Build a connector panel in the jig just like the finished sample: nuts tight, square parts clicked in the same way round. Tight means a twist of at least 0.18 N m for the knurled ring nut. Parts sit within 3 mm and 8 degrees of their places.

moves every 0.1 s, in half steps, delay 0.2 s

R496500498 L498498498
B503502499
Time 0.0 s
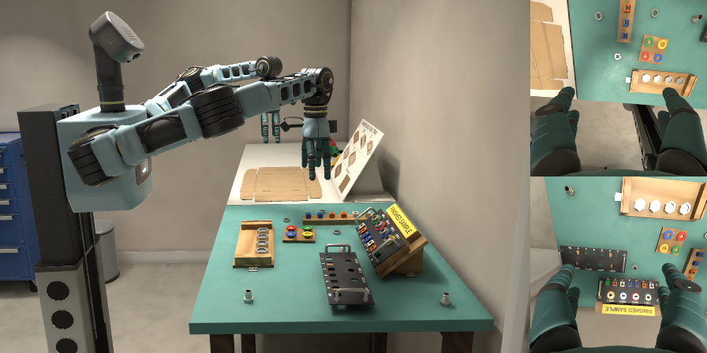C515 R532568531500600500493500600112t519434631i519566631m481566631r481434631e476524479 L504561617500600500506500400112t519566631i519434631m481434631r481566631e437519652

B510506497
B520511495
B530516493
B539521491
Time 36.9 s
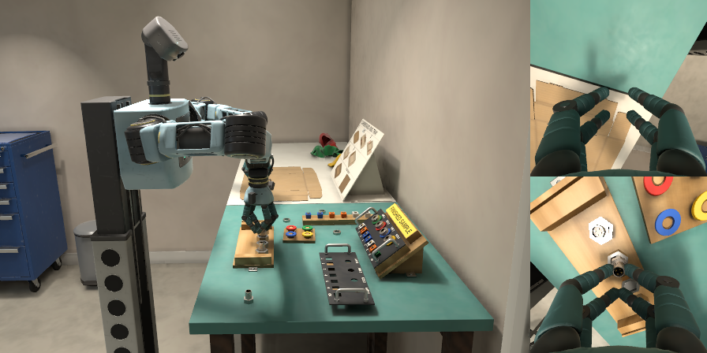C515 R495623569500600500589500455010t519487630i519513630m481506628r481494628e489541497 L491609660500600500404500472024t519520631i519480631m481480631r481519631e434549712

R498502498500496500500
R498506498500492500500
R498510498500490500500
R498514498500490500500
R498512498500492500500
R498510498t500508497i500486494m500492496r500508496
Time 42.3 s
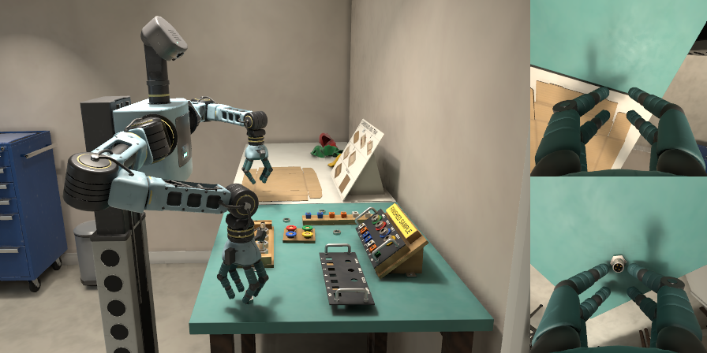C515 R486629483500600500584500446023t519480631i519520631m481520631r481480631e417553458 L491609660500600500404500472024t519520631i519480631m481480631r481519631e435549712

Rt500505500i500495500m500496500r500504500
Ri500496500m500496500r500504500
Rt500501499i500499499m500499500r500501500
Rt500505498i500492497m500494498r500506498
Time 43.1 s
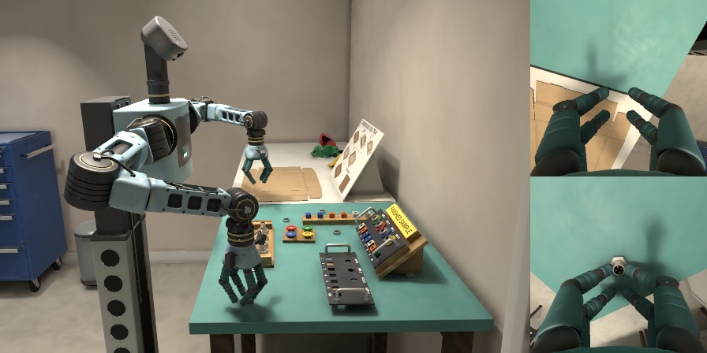C515 R486630483500600500584500446010t519487631i519514631m481510629r481490629e418553457 L491609660500600500404500472024t519520631i519480631m481480631r481519631e435549712

R499450520500506500500
R502432536500508500500
R503424564500514500500
R506428590500520500500
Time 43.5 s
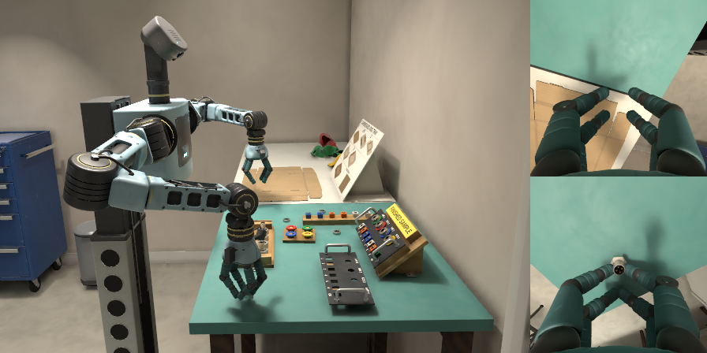C515 R486627484500600500584500445009t519488630i519513631m481506627r481494627e417553458 L491609660500600500404500472024t519520631i519480631m481480631r481519631e435549712

R509448622500526500500
R510468645500532500500
R511486661500534502500
R511494669502536500500e673452533
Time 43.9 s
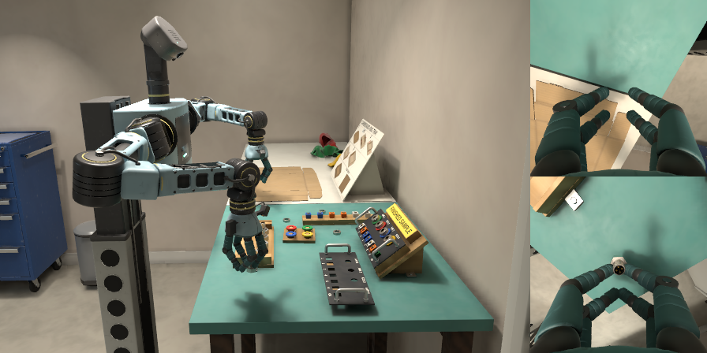C515 R488615497501600500578499437009t519488630i519513631m481506627r481494627e423551457 L491609660500600500404500472024t519520631i519480631m481480631r481519631e435549712

R509498673502538500500
R507500670502538500500
R507506664502536500500
R505512656504534500500
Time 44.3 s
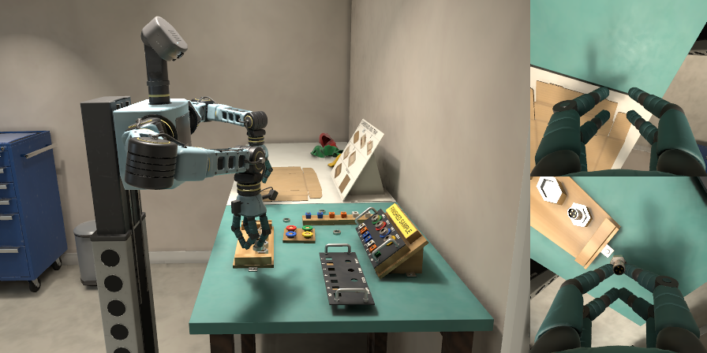C515 R490613524500600499564499423009t519488630i519513631m481506627r481494627e450544461 L491609660500600500404500472024t519520631i519480631m481480631r481519631e435549712

R504522632504528498500
R502532604504522498500
R499536568504514498500e554512560
R498536540
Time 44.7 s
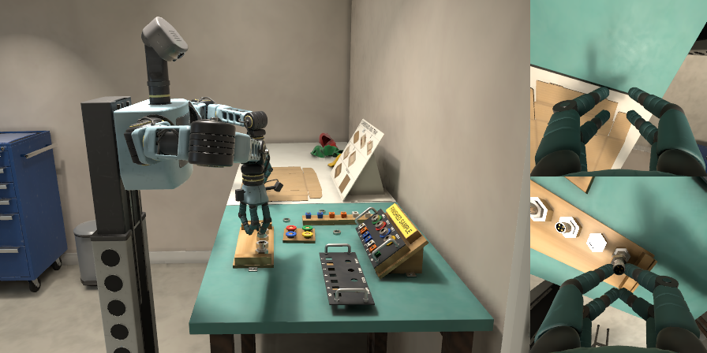C515 R492615549500600498548499412009t519488630i519513631m481506627r481494627e476540477 L491609660500600500404500472024t519520631i519480631m481480631r481519631e435550712

R497530518504504500500
R498522506
R498514500
hold
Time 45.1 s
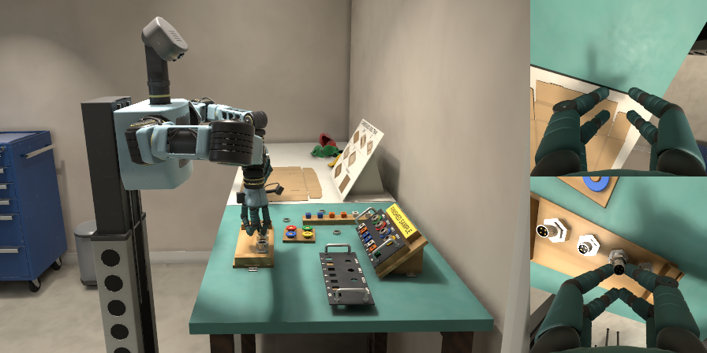C515 R492621558500600499542499409009t519488630i519513631m481506627r481494627e483542486 L491609661500600500404500472024t519520631i519480631m481480631r481519631e434550712

hold
hold
hold
R498504498
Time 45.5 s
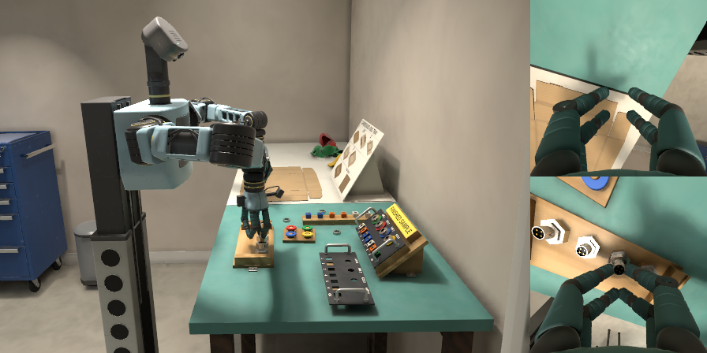C515 R492623558500600500542500409009t519488630i519513631m481506627r481494627e483543486 L491609660500600500404500472024t519520631i519480631m481480631r481519631e434550712

R498508498500498500500
R498512498500496500500t500511496i500479490
R496516498
R496514498
R496512498t500509497i500485493m500493497r500507497
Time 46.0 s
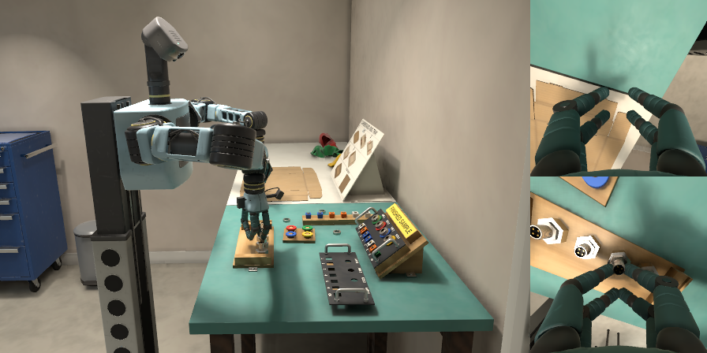C515 R492624558500600500543500410009t519488630i519513631m481506627r481494627e483544486 L491609660500600500404500472024t519520631i519480631m481480631r481519631e434550712

Rt500503499i500495498m500498499r500502499
R500506500t500499500i500501500m500501500r500499500
Rt500497500i500503500m500503500r500497500
Rt500495500i500505500m500505500r500495500
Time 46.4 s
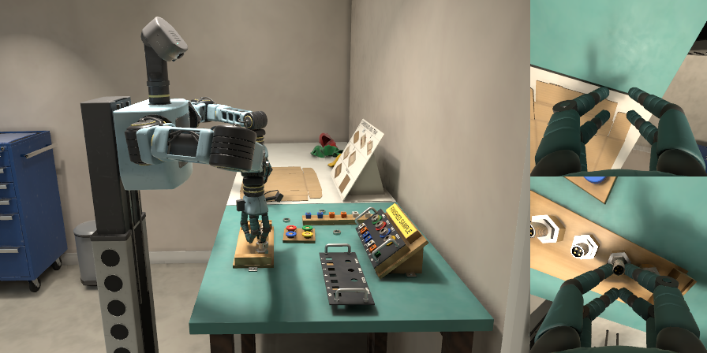C515 R491626558500600500543500410010t519487631i519513631m481506628r481494628e483545486 L491609660500600500404500472024t519520631i519480631m481480631r481519631e434550712

Rt500494500i500506500m500508502r500492502
Rm500509502r500491502
Ri500502500m500508502r500492502
Rm500506502r500494502
